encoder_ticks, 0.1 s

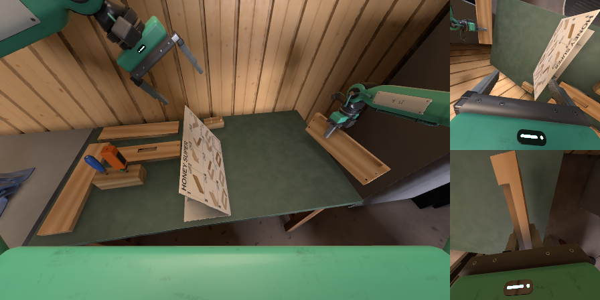R joints 104 56 -124 74 -71 71 -11, 649 -495 954, -2 8 -100, 38 -92 -8, 22. L joints 113 50 -83 115 114 -73 -90, 507 112 1271, 18 -50 -85, -29 80 -53, 110. Torso joints 673. Base. Head 0 50. Camera 133 -1 1459, 64 0 -77, 0 -100 0
3234,2686,635,2892,1245,2857,1928,22,3333,2613,1107,3355,3350,1212,1019,110,673,0,0,2048,2047,2617

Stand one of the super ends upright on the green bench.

3195,2682,657,2853,1207,2849,2011,0,3332,2613,1107,3356,3350,1213,1019,110,674,0,0,2048,2047,2617
